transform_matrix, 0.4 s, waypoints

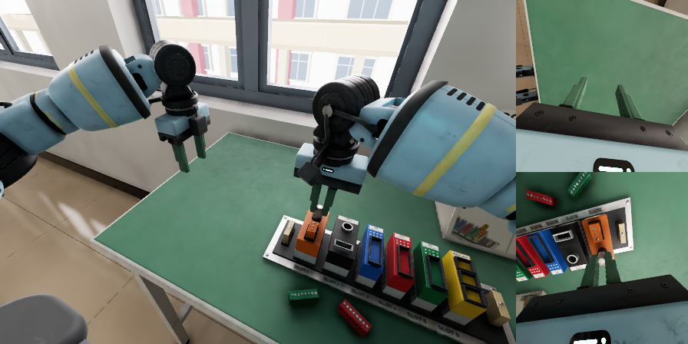R 551 55 119, 0 0 -100, 1 100 0, 12. L 550 359 147, 1 0 -100, 100 -1 1, 53. Base. Camera 219 37 438, 73 34 -60, 42 -91 0
right matrix: -1.000 0.013 -0.003 0.551 0.013 1.000 0.004 0.055 0.003 0.004 -1.000 0.119; gripper: 0.012
left matrix: 0.008 1.000 0.005 0.550 1.000 -0.008 0.001 0.359 0.001 0.005 -1.000 0.147; gripper: 0.053
base: 0.000 0.000 0.000

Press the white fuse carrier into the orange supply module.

right matrix: -1.000 0.014 -0.003 0.551 0.014 1.000 0.003 0.055 0.004 0.003 -1.000 0.110; gripper: 0.000
